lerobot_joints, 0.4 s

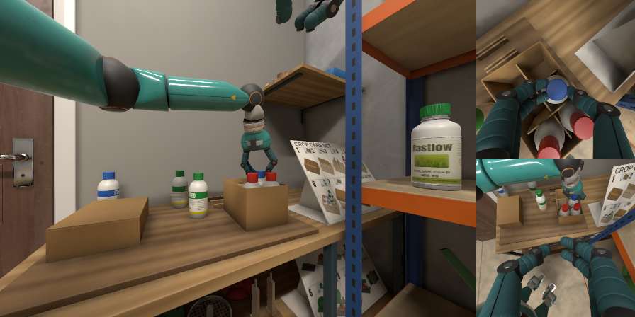R joints 125 44 -39 119 90 -100 154, 384 42 373, 47 42 -78, 66 -75 0, 15, tips 0 -16 145, 12 16 147, -12 16 147. L joints 109 54 -72 79 -107 77 -34, 695 173 151, 46 2 -89, 9 -100 3, 24, tips 0 24 145, 12 -18 146, -12 -17 146. Torso joints 415. Base. Head 23 0. Camera 183 35 198, 92 39 0, 39 -92 0
{"right_j1.pos": 124.7, "right_j2.pos": 44.2, "right_j3.pos": -39.4, "right_j4.pos": 119.4, "right_j5.pos": 89.6, "right_j6.pos": -99.8, "right_j7.pos": 154.2, "right_grip.pos": 12, "right_thumb_x.pos": 0.0, "right_thumb_y.pos": -16.3, "right_thumb_z.pos": 145.4, "right_index_x.pos": 11.5, "right_index_y.pos": 15.5, "right_index_z.pos": 146.9, "right_middle_x.pos": -11.5, "right_middle_y.pos": 15.5, "right_middle_z.pos": 146.9, "left_j1.pos": 108.8, "left_j2.pos": 54.4, "left_j3.pos": -71.7, "left_j4.pos": 78.6, "left_j5.pos": -106.6, "left_j6.pos": 76.7, "left_j7.pos": -33.8, "left_grip.pos": 19, "left_thumb_x.pos": 0.0, "left_thumb_y.pos": 23.6, "left_thumb_z.pos": 145.4, "left_index_x.pos": 11.5, "left_index_y.pos": -18.3, "left_index_z.pos": 146.3, "left_middle_x.pos": -11.5, "left_middle_y.pos": -17.0, "left_middle_z.pos": 145.8, "t1.pos": 414.6, "forward.pos": 0.0, "left.pos": 0.0, "turn_left.pos": 0.0, "pan.pos": 22.7, "tilt.pos": 0.0}

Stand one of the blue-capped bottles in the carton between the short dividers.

{"right_j1.pos": 124.7, "right_j2.pos": 44.2, "right_j3.pos": -39.4, "right_j4.pos": 119.4, "right_j5.pos": 89.6, "right_j6.pos": -99.8, "right_j7.pos": 154.2, "right_grip.pos": 12, "right_thumb_x.pos": 0.0, "right_thumb_y.pos": -16.4, "right_thumb_z.pos": 145.4, "right_index_x.pos": 11.5, "right_index_y.pos": 15.1, "right_index_z.pos": 146.8, "right_middle_x.pos": -11.5, "right_middle_y.pos": 15.1, "right_middle_z.pos": 146.8, "left_j1.pos": 108.7, "left_j2.pos": 54.4, "left_j3.pos": -71.8, "left_j4.pos": 78.6, "left_j5.pos": -106.6, "left_j6.pos": 76.7, "left_j7.pos": -33.9, "left_grip.pos": 20, "left_thumb_x.pos": 0.0, "left_thumb_y.pos": 25.0, "left_thumb_z.pos": 145.4, "left_index_x.pos": 11.5, "left_index_y.pos": -20.0, "left_index_z.pos": 146.2, "left_middle_x.pos": -11.5, "left_middle_y.pos": -18.9, "left_middle_z.pos": 145.7, "t1.pos": 414.4, "forward.pos": 0.2, "left.pos": 0.0, "turn_left.pos": 0.0, "pan.pos": 22.7, "tilt.pos": 0.0}
